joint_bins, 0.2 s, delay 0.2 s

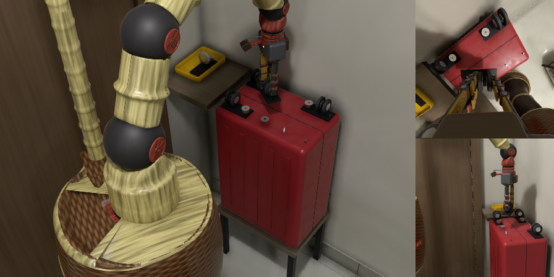R joints -33 25 33 82 1 40 38, 544 334 126, 0 1 -100, -11 -99 -1, 32. Torso joints 274. Camera -135 -844 1206, 26 67 -69, 91 -41 -5

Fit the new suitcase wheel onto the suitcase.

143 128 128 128 129 127 73 0 128
